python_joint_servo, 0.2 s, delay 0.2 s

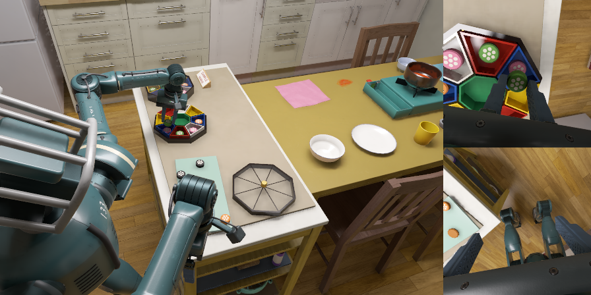R joints 125 12 -88 92 -55 97 -96, 352 21 254, 0 0 -100, 0 -100 0, 110. L joints 73 130 -77 98 98 -98 -107, 88 639 84, -18 -4 -98, -95 -24 19, 30. Torso joints 262. Base. Camera 438 -337 937, -10 71 -70, 98 18 5
right.servo_j([2.175, 0.202, -1.528, 1.609, -0.968, 1.698, -1.681])
right.gripper.move(0.110)
left.servo_j([1.269, 2.263, -1.346, 1.716, 1.704, -1.712, -1.859])
left.gripper.move(0.030)
torso.move(0.262)
base.move(0.000, 0.000, 0.000)

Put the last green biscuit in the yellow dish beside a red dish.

left.servo_j([1.253, 2.252, -1.392, 1.549, 1.669, -1.698, -2.029])
